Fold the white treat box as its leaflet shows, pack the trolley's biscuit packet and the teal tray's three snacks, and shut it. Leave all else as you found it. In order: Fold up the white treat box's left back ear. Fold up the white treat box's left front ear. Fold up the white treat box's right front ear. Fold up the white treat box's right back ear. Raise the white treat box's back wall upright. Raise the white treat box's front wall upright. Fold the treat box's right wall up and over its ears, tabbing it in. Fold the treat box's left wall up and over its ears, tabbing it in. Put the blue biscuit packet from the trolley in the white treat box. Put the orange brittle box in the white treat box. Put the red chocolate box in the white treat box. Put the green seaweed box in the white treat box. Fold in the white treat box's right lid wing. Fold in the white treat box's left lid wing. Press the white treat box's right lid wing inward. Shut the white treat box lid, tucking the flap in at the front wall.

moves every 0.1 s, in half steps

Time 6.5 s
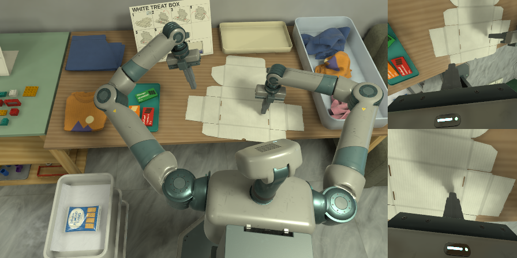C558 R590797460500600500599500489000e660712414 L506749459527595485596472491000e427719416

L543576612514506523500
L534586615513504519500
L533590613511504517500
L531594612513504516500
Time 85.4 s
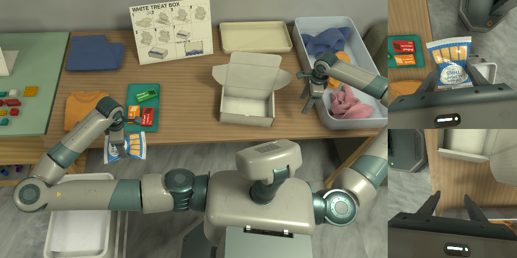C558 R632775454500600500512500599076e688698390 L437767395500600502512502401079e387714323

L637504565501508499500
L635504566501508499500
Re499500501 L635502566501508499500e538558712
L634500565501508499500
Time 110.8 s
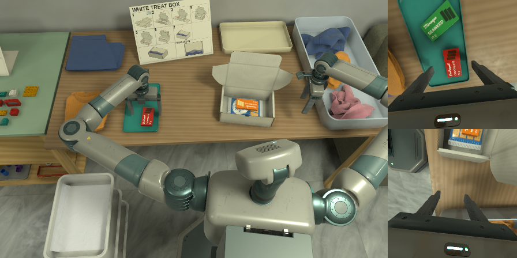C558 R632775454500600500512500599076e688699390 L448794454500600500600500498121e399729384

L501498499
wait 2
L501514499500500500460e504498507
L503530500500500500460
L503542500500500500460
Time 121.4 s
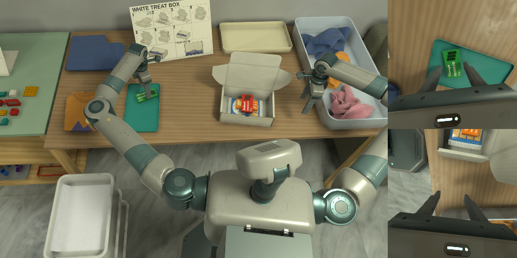C558 R632775454500600500512500599076e688698390 L444795488500600500547500412071e417729407

L501544493
L500532494
hold
hold
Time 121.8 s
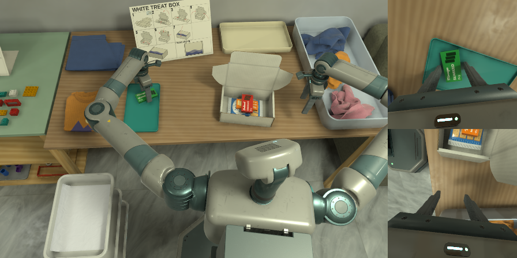C558 R632775454500600500512500599076e688698390 L444801487500600500547500412071e416732406

hold
hold
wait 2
L501498499500500500479
hold
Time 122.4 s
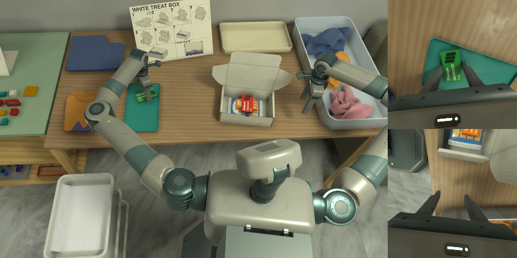C558 R632775454500600500512500599076e688698390 L444802487500600500547500412054e416732406

hold
hold
L501488499
L501470499500498500496
L501438499500494500500
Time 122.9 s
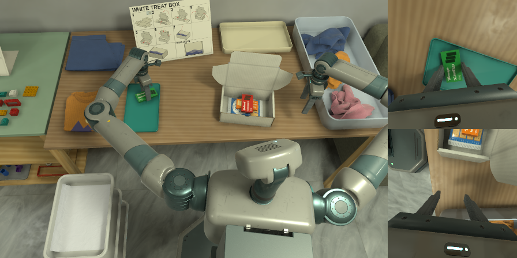C558 R632775454500600500512500599076e688698390 L444800487500600500547500412054e416732406

L500406497500488500500
L513384493500480500500e506452509
L534380489500474500500e511448511
L565396481500470500500
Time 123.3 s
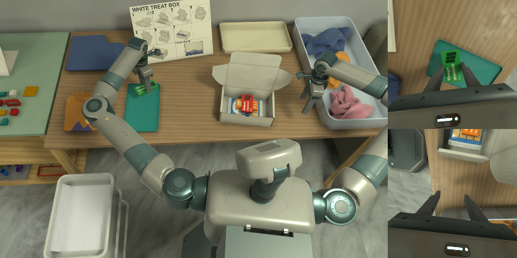C558 R632775454500600500512500599076e688698390 L446783487501600500556500417054e416725406

L596426473499470501500
L618456466499470501500
L629478463499472501500
L633488462500474500500
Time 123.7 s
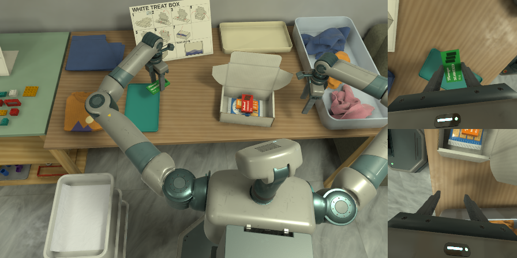C558 R632775454500600500512500599076e688698390 L464776482499600500569501428054e419722409

L635494460499476499500e539496534
L636496459499474499500
L638496460499474499500
L638494460499474499500
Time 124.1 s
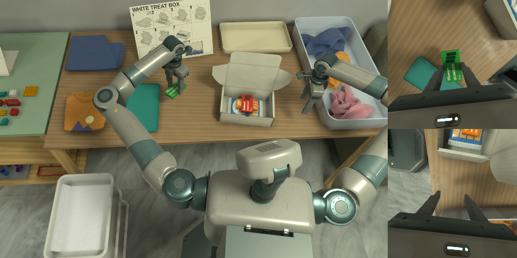C558 R632775454500600500512500599076e688698390 L486775476499600500578501438054e426721415

L636496462500476497500
L636496462500476497500
L635496460500474500500e576494549
L636496462500474500500
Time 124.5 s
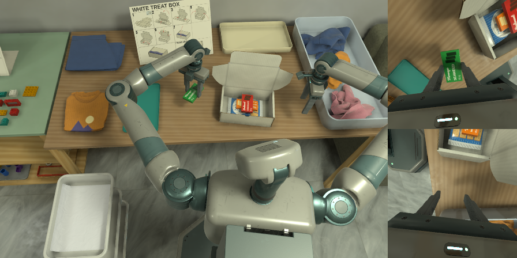C558 R632775454500600500512500599076e688698390 L507775470500600500586501449054e436721422

L638496463500474500500
L639496467499476499500
L639498470500476497500
L637498477500474497500
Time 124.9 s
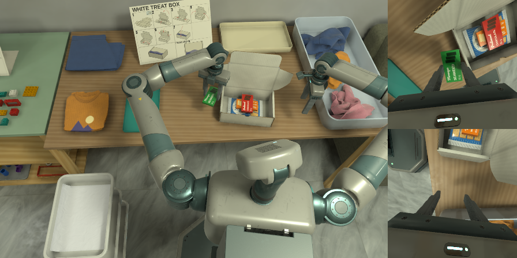C558 R632775454500600500512500599076e688699390 L528775465500600500592500462054e450720430

L639500484501474499500
L639498496500474500500e624490538
L640500506500474500500
L638500515501474499500
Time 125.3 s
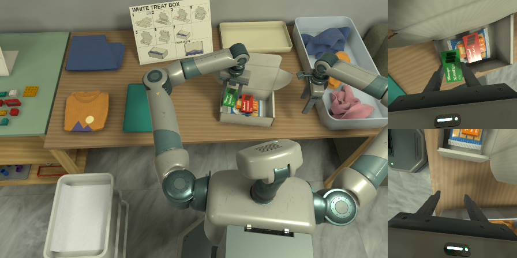C558 R632775454499600500512500599076e688698390 L550775465499600499597500475054e469719436

L637504520501474499500
L620524520501478499500
L590554515501484499500
L555574508501490499500
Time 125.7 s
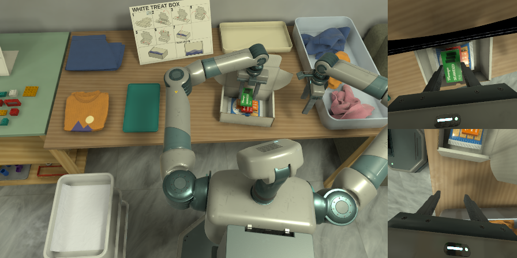C558 R632775454499600500512500599076e688698390 L569780468499600499599501487054e488720439

L525572503
L508552500
L501530499
hold
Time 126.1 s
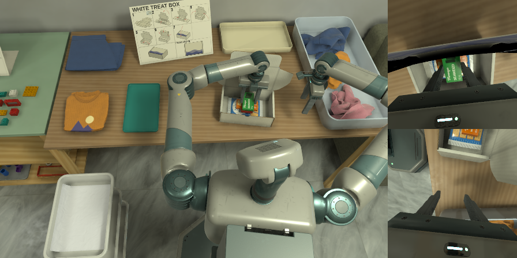C558 R632775454499600500512500599076e688698390 L571788468500600500599500488054e491726439

hold
hold
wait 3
L496498499
L493498499
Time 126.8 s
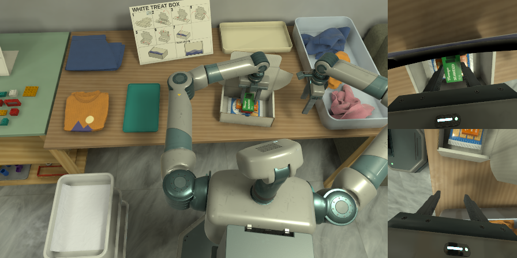C558 R632775454499600500512500599076e688698390 L571789468500600500599500488054e491726439

hold
hold
hold
hold
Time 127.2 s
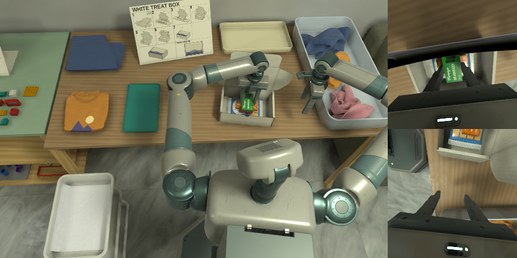C558 R632775454499600500512500599076e688698390 L571789468500600500599500488054e491727439

R490488513 L497494497500500500517
R479478529 L497486497
R466464556e471496525 L497464497e503476500
R458456580e429490562 L497446491
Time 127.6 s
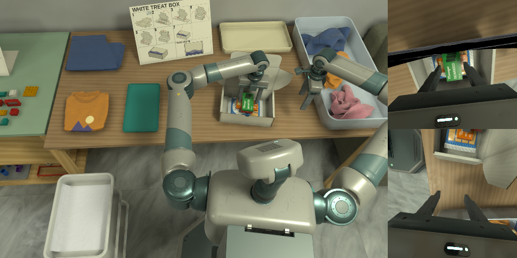C558 R629772459499600500512500599076e685698393 L570786468500600500599500488071e491726439

R465460604e413492571 L495432463
R476468621e400500578 L491434428
R492478629e400508573 L485450394
R500486632 L483472377
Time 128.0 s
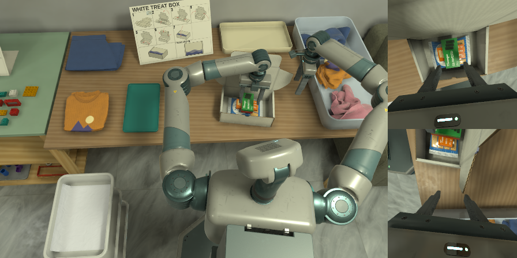C558 R626767478499600499512501599076e671697403 L569777458500600500599500488071e488720439

R499490630 L485502394500500500500
R488494619 L489522424
R471498587 L493526459
R457500551 L496516479
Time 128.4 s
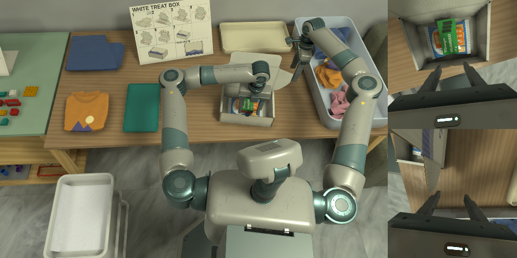C558 R624766496499600499512501599076e654701414 L568779446500600501599500488071e484721438

R464500521
hold
R492498500
hold
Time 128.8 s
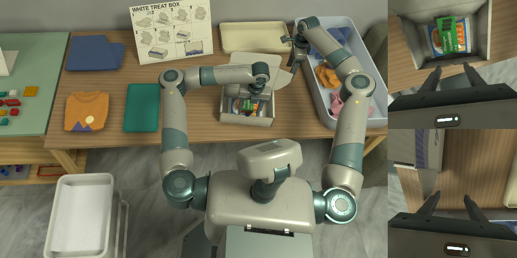C558 R620766497499600500512500599076e649701417 L568780445500600500599500488071e484722438

L499500499
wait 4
R499496496
hold
hold
hold
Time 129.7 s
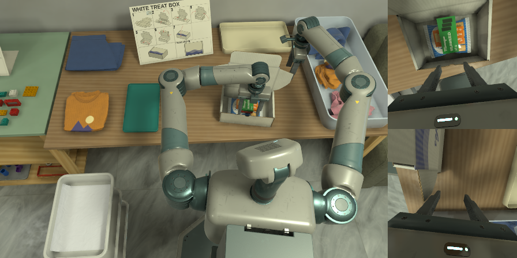C558 R620766497499600500512500599076e649701417 L567780446500600500599500488071e483722438

hold
L499510499500500500505
L499522499
L497534497
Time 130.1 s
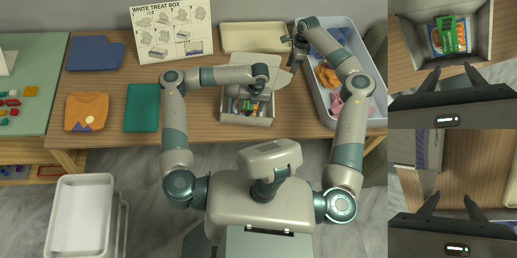C558 R620766497499600500512500599076e649701417 L567782446500600500599500488076e483723438

R499498496 L497534497
R496498482 L499526496
R492498463e527490488
R485498442e547484476
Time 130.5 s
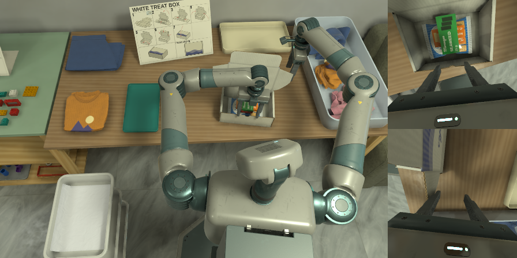C558 R619766494500600500512500599076e651701416 L567784445500600501599500488076e483724438

R479496428e553478471
R471478428
R462458436
R454440450 L499518499
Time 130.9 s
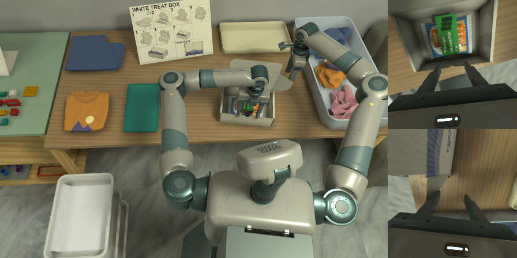C558 R615763484500600501512499599075e659696411 L567784445500600500599500488076e483724438

R444434460
R430448471
R417468481e453478515
R410484494e439488523
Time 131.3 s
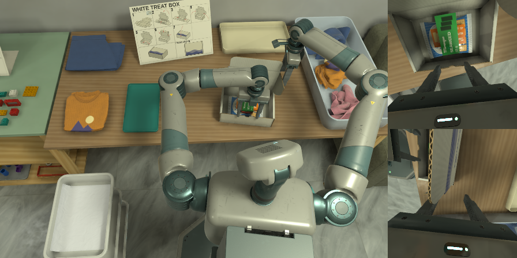C558 R605756480500600501511499599076e656691410 L567784445500600500599500488076e483725438

R412492508e429492528
R423494516e430504529
R438496522e436506526
R457498517
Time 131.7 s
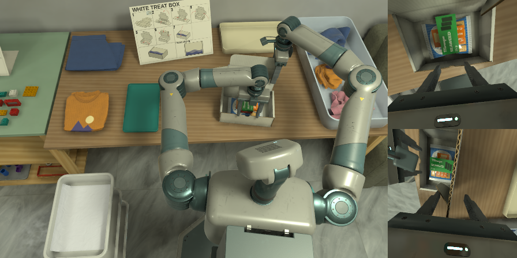C558 R594755482500600500511500599076e647690414 L567784446500600500599500488076e483724438

hold
hold
hold
hold
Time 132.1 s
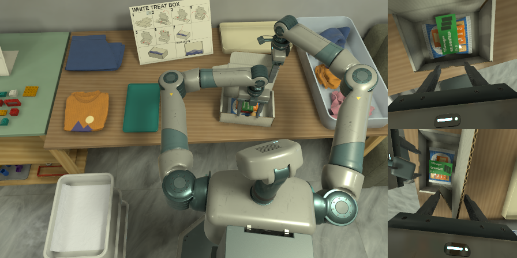C558 R592755483500600500512500599076e644690415 L567784446500600501599500488076e483724438

hold
R499500501500500500460
R499498501500500500460
R500498500500500500460
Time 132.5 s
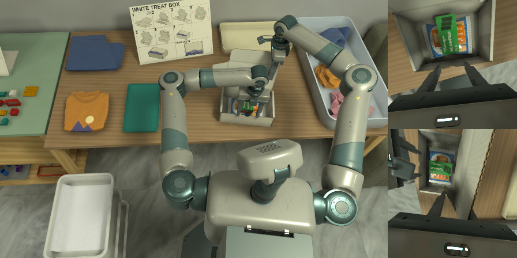C558 R592755483500600500511500599034e643690415 L567784446500600501599500488076e483724438

R500500500500500500490
R500500500500500500490
R500500500501502499490
R500500500501502499490
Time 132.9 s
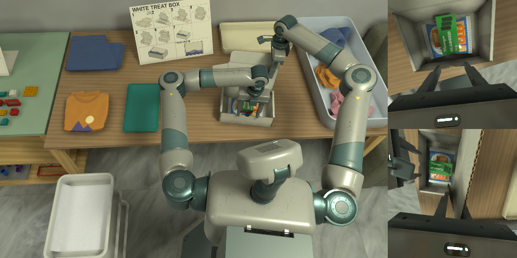C558 R592755483500600500512500599015e643691415 L567784446500600501599500488076e483724438

R500500500501500499490
R500500500501500501494
hold
hold
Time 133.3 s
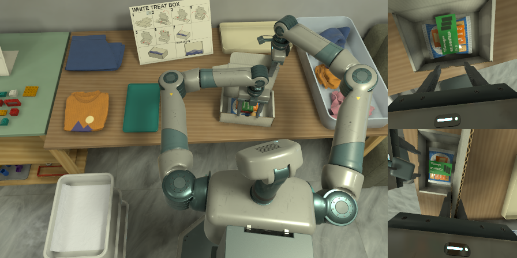C558 R592755483499600500512500599009e644690415 L567784446500600501599500488076e483724438

R500498497500500500500
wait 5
R501500501
hold
hold
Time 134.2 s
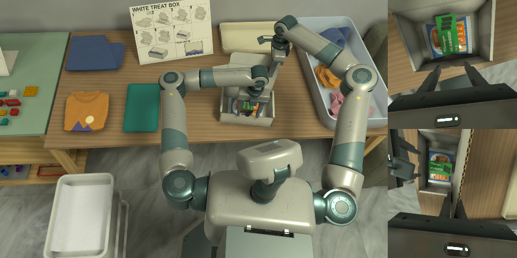C558 R592755483499600500512500599009e644690415 L567784446500600501599500488076e483724438

hold
R504498499500500500540 L499498496
R510498496500500500540 L494478497499502501500
R530498485500500500540 L479462501499514501500
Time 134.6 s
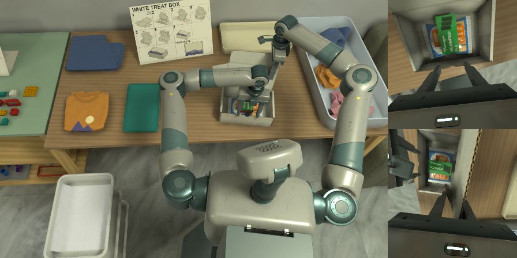C558 R593755483499600500512500599050e644691415 L567783446500600500599500488076e483724438

R554498472500500500526 L459448507500526500500
R587498474e571502472 L441454511500538500500e445474492
R608502478500504500500e578506468 L429470513500546500500
R589510468500518500500e572504468 L423480516500548500500
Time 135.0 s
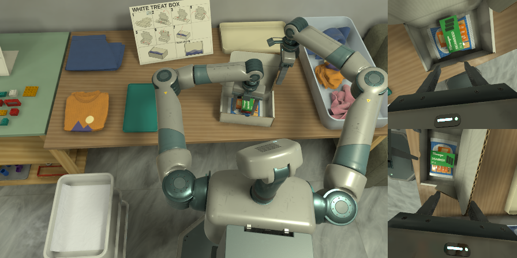C558 R604755480500600500512500599076e654690411 L560777447500600500596500471076e476720437

R554520450500532500500e565500467 L421486516500550500500
R519526431500544500500 L419488515500550500500
R501528421500548500500 L418488516500552500500
R494528416499550499500 L418488516500552500500
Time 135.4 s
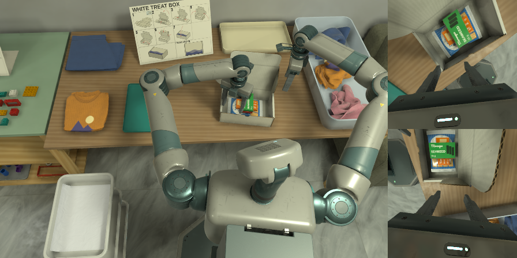C558 R610759472500600501531499595076e665689405 L547775450500600500584500446076e464720435

R491530416497550500500 L419488518500552500500
R491530416497552500500 L421488516500550500500
R491530416499552501500e531492475 L421488516501550501500
R487530421500552500500 L421488516501550501500
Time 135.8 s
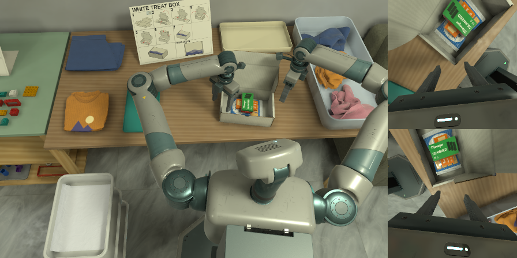C558 R609764459500600501556499583076e671689401 L535773453501600500566500425076e454720431

R481528426500550500500 L421488516500552503500
R468524439499550501500 L425488521499552501500
R454522453499550501500 L433488529499552501500
R438520468499552501500 L447488541500550500500
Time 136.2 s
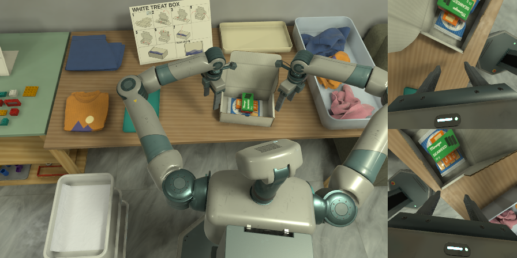C558 R605768449500600501577499564076e672687399 L523771456500600500542500409076e445720427

R427518480499552501500 L460486551501550501500
R418514488500552500500e435486536 L474486562501550501500
R417514492500550500500e428486538 L484484572501550501500
R415512494500550500500e425486537 L492484578500552500500
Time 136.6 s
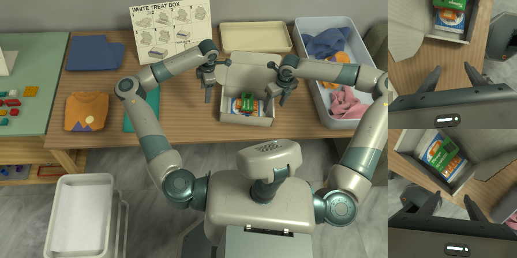C558 R593771447500600501592499540076e664684403 L518769466500600499516499401076e445720427

R415514494499550501500e425490535 L495484583501550499500
R415514494499552501500 L500486600503542500500e555484525
R414514492501552501500 L506486617503532500500e575480530
R415514494501552501500 L513488633
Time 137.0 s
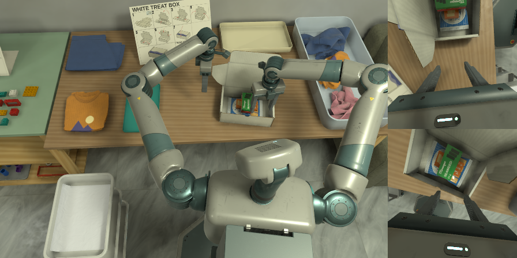C558 R579773446500600500599500513076e652682409 L517767481500600499492499400076e452718430

R418516494501548501500 L519490639503510500500
R439526495500536500500 L526492632
R459536495500524500500 L534494621
R479534496 L544496588
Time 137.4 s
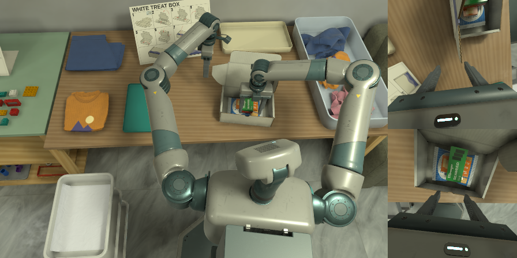C558 R568777446501600500600499491076e641682412 L521766502501600498487498401076e470715436

R492522497501506501500 L555498550
L548498517
L531498503
hold
